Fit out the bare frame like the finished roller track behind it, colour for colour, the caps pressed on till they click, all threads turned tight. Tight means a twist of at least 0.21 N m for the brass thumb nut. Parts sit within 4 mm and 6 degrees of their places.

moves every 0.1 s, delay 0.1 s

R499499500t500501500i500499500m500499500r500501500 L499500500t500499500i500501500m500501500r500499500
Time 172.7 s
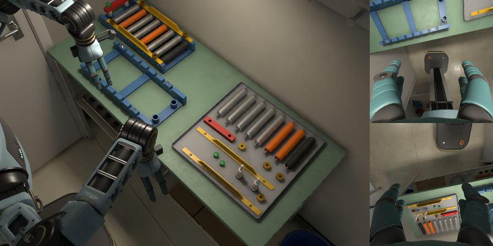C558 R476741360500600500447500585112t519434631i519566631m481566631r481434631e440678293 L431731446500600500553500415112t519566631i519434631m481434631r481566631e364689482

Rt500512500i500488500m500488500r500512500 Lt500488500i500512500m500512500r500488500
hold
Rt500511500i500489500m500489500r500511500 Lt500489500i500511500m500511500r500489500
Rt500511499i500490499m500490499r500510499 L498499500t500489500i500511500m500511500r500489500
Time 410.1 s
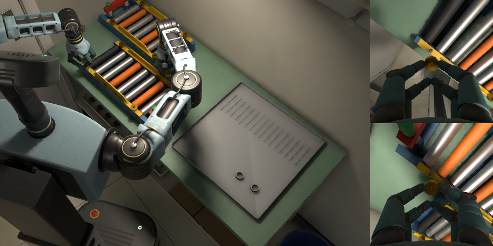C558 R485791497499600501401499510020t519482630i519518631m481505626r481492627e504727422 L401788501500600500599500488020t519518630i519481631m481493627r481506627e337715462

R500516491 L501525504
R499513494 L500518501
R499510497 L500511499
R499507498 L500507499
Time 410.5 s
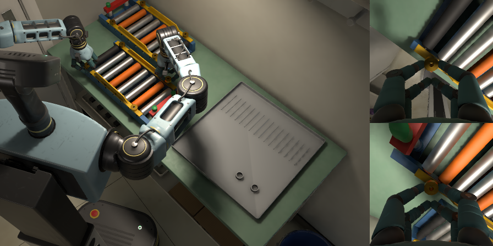C558 R486797495499600503401498510020t519482630i519518631m481505626r481492627e507729420 L401797503499600500599501489020t519518630i519481631m481493627r481506627e340719463

R500504499
hold
hold
hold
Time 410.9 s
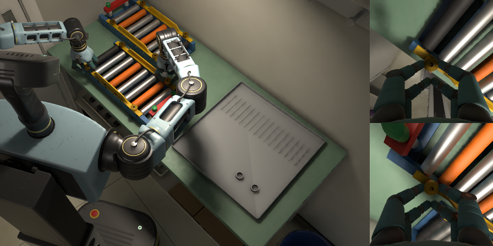C558 R485799494498600503401498510020t519482630i519519631m481505626r481492627e507730420 L401799503499600501599501489020t519518630i519481631m481493627r481506627e340720463

R504501497499523501500 L497500500500524500500
R508501496499547501500e502501498 L493500502500547500500
R510501494499566501500e505499496 L491500504500566500500
R511501492499573501500e507500495 L491499506499574500500
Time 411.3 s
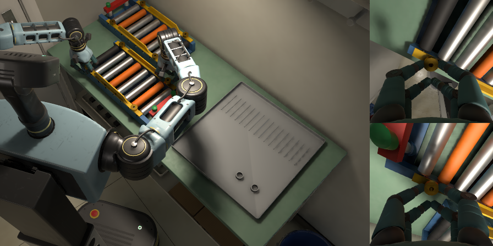C558 R486799494498600502407498537020t518482630i519519631m481505626r481492627e507730420 L400799503499600501593501462020t519518630i519481631m481493627r481506627e340720462

R509501490499576501500e508498495 L492500509499577500500
R508501488499577502500 L494500510499578501500
R505500487499577502500 L497500511500578500500
R503500487499577502500 L500499512500578500500e508501502
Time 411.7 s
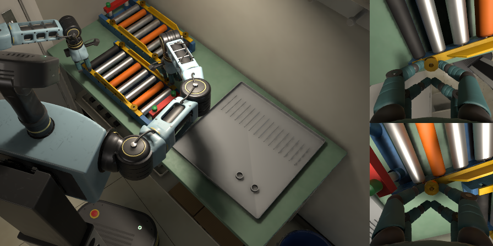C558 R489799491499600502464497593020t518482630i519519631m481505626r481492627e510729418 L397799506500600500534500406020t519518630i519481631m481493627r481506627e338721462

R500500487498577501500 L503500512500578500500
R498500487498577501500 L505499511500574500500
R496500488499576501500e505500496 L505500508500554500500
R494500489499576501500e503501498
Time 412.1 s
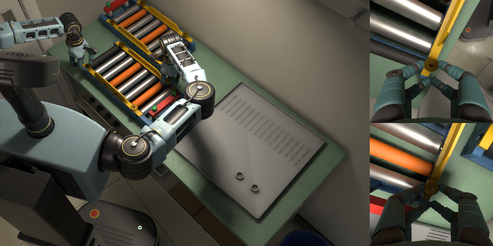C558 R489799488499600501546499589020t518482630i519519631m481505626r481492627e513730416 L397799510500600500454500411020t519518630i519482631m481493627r481506627e340722463

R492500491499576501500e501500499
R491500493499576501500e498502502 L501499499501504500500
R490500495499576501500e496502504
R489500497499577500500e494502505
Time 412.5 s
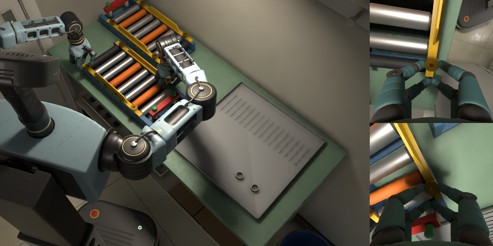C558 R486799486500600501597500526020t519482630i519519631m481505626r481492627e514730415 L398799511500600500439500421020t519519630i519482631m481493627r481506627e341722463

R489500500499577500500e492501506
R490500502499573500500
R493500501499553500500
R496500500500530500500
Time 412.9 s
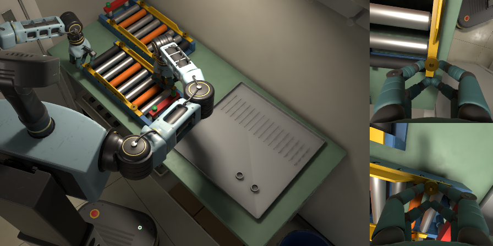C558 R482799486500600500585500447020t519481630i519518630m481505626r481492627e513730416 L398799511500600500439500421020t519519630i519482631m481493627r481506627e341722463

hold
R499500498500504500500
hold
hold
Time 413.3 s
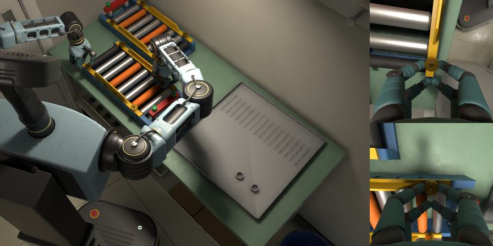C558 R482799487500600500574500433020t519481630i519518630m481505626r481492627e512731417 L398799511500600500439500421020t519519630i519482631m481493627r481506627e341722463

hold
Rt500505499i500492498m500498500r500502500 Lt500494498i500509497m500502499r500499499
Rt500499500i500499500m500499500r500499500 L501499499t500501500i500501500m500499500r500499500
R500499497t500498500i500502500m500502500r500498500 Lt500502500i500498500m500498500r500502500
Rt500496500i500504500m500504500r500496500 Lt500504500i500496500m500496500r500504500
Rt500495500i500506500m500512502r500491502 Lt500505500i500494500m500490502r500511502
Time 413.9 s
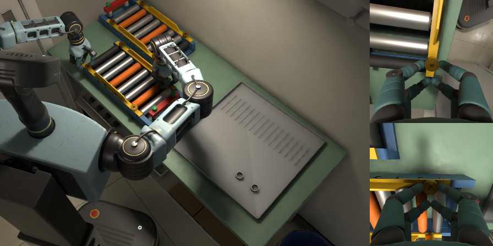C558 R482799486500600500574500432024t519479631i519519631m481506627r481490627e512731417 L398799511500600500439500421025t519521631i519481631m481492627r481507627e341722463

R501499500t500494500m500514503r500489503 L501499498t500506500m500488503r500513503
R503499503t500498500m500513503r500489503 L503499496t500502500m500488503r500512503
R506499506m500509502r500492502 L507499493m500491502r500509502
R508500508m500506501r500495501 L510499491
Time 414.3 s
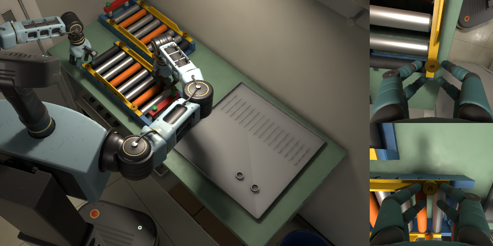C558 R482799487500600500574500433035t519474631i519525631m481520630r481480630e512731417 L398799510500600500439500421035t519526631i519475631m481480630r481520630e341722463

R509500508500496500500t500505500i500495500m500498501r500503501 L511499490500496500500t500495500i500505500m500502501r500498501
R507500506501476500500t500510500m500497501 L508499493500477500500t500490500m500503501r500497501
R504499503501453500500t500504500 L504499495500454500500t500496500i500505500
R501499501501435500500t500504500i500495500m500496500r500504500e497497503 L501499497500435500500t500496500i500505500m500504500r500496500
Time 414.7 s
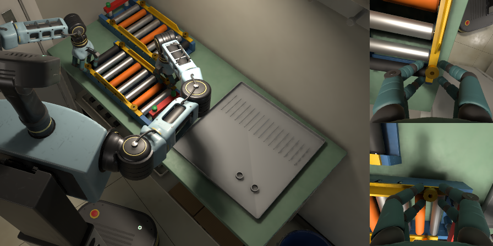C558 R485799489500600500578500437027t519479631i519522631m481521631r481480631e510731418 L401799508500600500444500417027t519521631i519478631m481479631r481521631e342722463

R500499499500426500500t500503500i500496500m500496500r500503500 L500499498500426500500t499500500i500501500m500501500r500499500
R500499499500423500500t500503500i500496499m500495499r500505499 L500500499500424500500t500496499i500505498m500505498r500495498e505497501
R500499499500422500500i500498500m500498500r500501500 L500500499500423500500t500498500i500502500m500503500r500498500
R500499499500422500500t500503499i500494498m500494498r500506498 L500499499500423500500t500497500i500506499m500505499r500495499
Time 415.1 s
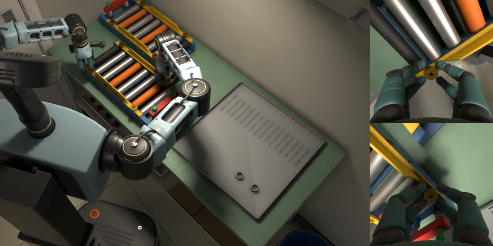C558 R485799490500600500598500518017t519484631i519517631m481516631r481484631e510730418 L402799508500600500525500403018t519517630i519483630m481482630r481517630e343722463

R500500498501421500500t500500501i500499500m500500501r500499500 L500499499500422499500t500494498i500511497m500510497r500490497
R500499498500421500500t500500501m500501501 L500499499501422499500t500499500i500501500m500501500r500499500
R500499498500421500500i500502501e498498502 L499499499501422500500t500502501i500497501m500498501r500503501
R500499499500422500500 L500499499500422500500m500495502r500505502
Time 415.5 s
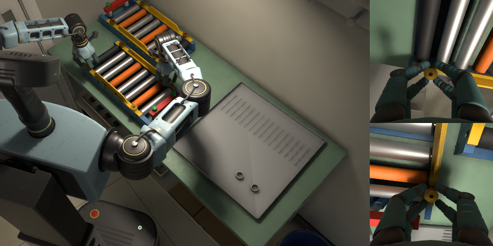C558 R485799490500600500550500586014t519484632i519515630m481515631r481485631e510730418 L402799508500600500589500455008t519514630i519489629m481487630r481512629e343721463

R500500499500422500500m500501500 L500499499500422500500e504497501
R500500499500422500500 L500500498500422500500m500499501
R500499499500422500500 L499500498500423500500
R500499499500421500500 L499500498500423500500
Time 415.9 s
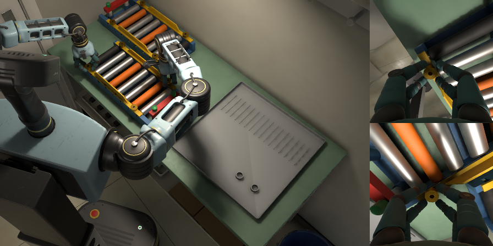C558 R485799490500600500467500595015t519484632i519516631m481516631r481484631e510730418 L402799508500600500592500538015t519516631i519485631m481484631r481516631e343720463

R499499499500421500500e498499501 L500499499500423500500
R499500498500421500500 L500499499500422500500e506495501
R500499498500422500500t500500499 L500499499500422500500
R500499499500422500500 L500499499500422500500
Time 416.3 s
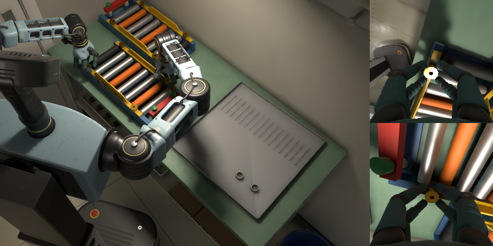C558 R485799490500600500407500536015t519484632i519516631m481516631r481484631e510729418 L402799508500600500532500595015t519516631i519485631m481484631r481516631e343720463

R500499499500422500500 L500499499500422500500t500495500i500504500m500506500r500496500
R500500499501421500500 L500499499500422500500
R500499499501421500500t500504500i500496500m500495500r500504500e499500501 L500499499500423500500t500495500i500504500m500506500r500496500
R500499498501422500500 L500499499500423500500t500499500i500504500m500506500r500495500
